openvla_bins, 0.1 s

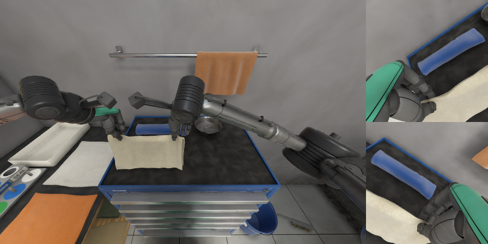R -29 44 424, -13 78 61, 0 -62 79, 2, tips 15 35 125, 21 53 126, 4 53 124, -12 53 120, -28 49 110. L -215 44 423, 12 78 61, -2 61 -79, 2, tips 14 -35 125, 20 -52 126, 4 -52 125, -12 -52 120, -28 -49 109. Base. Head 0 36. Camera 580, 0 -79 -61

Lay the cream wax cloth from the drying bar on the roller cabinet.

128 131 131 128 128 128 0 128 128 128 128 128 128 128 128 128 128 128 128 128 128 128 128 131 131 128 128 128 1 128 128 128 128 128 128 128 128 128 128 128 128 128 128 128 128 128 128 128 128
